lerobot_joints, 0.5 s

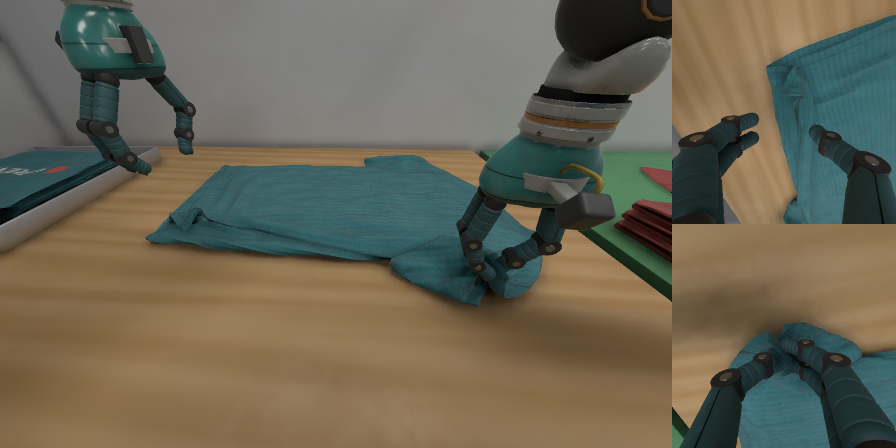R joints 54 71 -58 125 74 -84 1, 348 -251 58, 1 0 -100, 43 90 0, 0, tips 0 -9 146, 12 4 146, -12 6 147. L joints 85 37 -62 68 -98 94 10, 564 131 153, 1 0 -100, 81 -58 0, 55, tips 0 36 145, 12 -35 147, -12 -36 146. Torso joints 486. Base. Head -14 35. Camera 194 -21 260, 79 -20 -57, -24 -97 0
{"right_j1.pos": 54.4, "right_j2.pos": 70.6, "right_j3.pos": -58.5, "right_j4.pos": 125.0, "right_j5.pos": 74.3, "right_j6.pos": -84.2, "right_j7.pos": 0.9, "right_grip.pos": 0, "right_thumb_x.pos": 0.0, "right_thumb_y.pos": -9.1, "right_thumb_z.pos": 146.0, "right_index_x.pos": 11.5, "right_index_y.pos": 4.4, "right_index_z.pos": 146.2, "right_middle_x.pos": -11.5, "right_middle_y.pos": 6.4, "right_middle_z.pos": 147.1, "left_j1.pos": 84.8, "left_j2.pos": 37.3, "left_j3.pos": -62.5, "left_j4.pos": 67.6, "left_j5.pos": -98.3, "left_j6.pos": 94.2, "left_j7.pos": 10.3, "left_grip.pos": 44, "left_thumb_x.pos": 0.0, "left_thumb_y.pos": 36.5, "left_thumb_z.pos": 145.3, "left_index_x.pos": 11.5, "left_index_y.pos": -35.4, "left_index_z.pos": 146.5, "left_middle_x.pos": -11.5, "left_middle_y.pos": -35.9, "left_middle_z.pos": 146.4, "t1.pos": 485.9, "forward.pos": 0.0, "left.pos": 0.0, "turn_left.pos": 0.0, "pan.pos": -14.1, "tilt.pos": 35.1}

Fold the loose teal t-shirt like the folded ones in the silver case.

{"right_j1.pos": 53.4, "right_j2.pos": 68.5, "right_j3.pos": -59.7, "right_j4.pos": 119.4, "right_j5.pos": 72.2, "right_j6.pos": -82.1, "right_j7.pos": -2.8, "right_grip.pos": 0, "right_thumb_x.pos": 0.0, "right_thumb_y.pos": 22.9, "right_thumb_z.pos": 125.1, "right_index_x.pos": 11.5, "right_index_y.pos": -20.1, "right_index_z.pos": 132.1, "right_middle_x.pos": -11.5, "right_middle_y.pos": -19.3, "right_middle_z.pos": 132.2, "left_j1.pos": 84.8, "left_j2.pos": 37.3, "left_j3.pos": -62.5, "left_j4.pos": 67.7, "left_j5.pos": -98.3, "left_j6.pos": 94.3, "left_j7.pos": 10.4, "left_grip.pos": 44, "left_thumb_x.pos": 0.0, "left_thumb_y.pos": 36.8, "left_thumb_z.pos": 145.3, "left_index_x.pos": 11.5, "left_index_y.pos": -35.7, "left_index_z.pos": 146.5, "left_middle_x.pos": -11.5, "left_middle_y.pos": -36.0, "left_middle_z.pos": 146.3, "t1.pos": 485.9, "forward.pos": 0.0, "left.pos": 0.0, "turn_left.pos": 0.0, "pan.pos": -14.1, "tilt.pos": 35.1}
